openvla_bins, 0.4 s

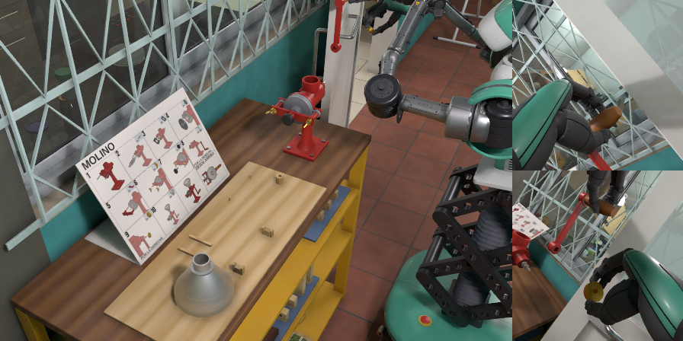R 376 -467 1757, -67 65 35, -72 -48 -50, 24, tips 15 26 124, 23 66 125, 6 64 125, -10 43 56, -22 42 51. L 277 -527 1606, -72 29 63, 54 81 24, 22, tips 16 -27 124, 24 -63 125, 7 -63 125, -10 -43 56, -22 -42 51. Base. Camera 1024, 0 -79 -62

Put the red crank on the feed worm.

122 164 138 84 101 136 24 128 128 128 128 128 128 128 128 128 128 128 128 128 128 128 122 166 159 120 125 127 20 128 128 128 128 128 128 128 128 128 128 128 128 128 128 128 128 128 128
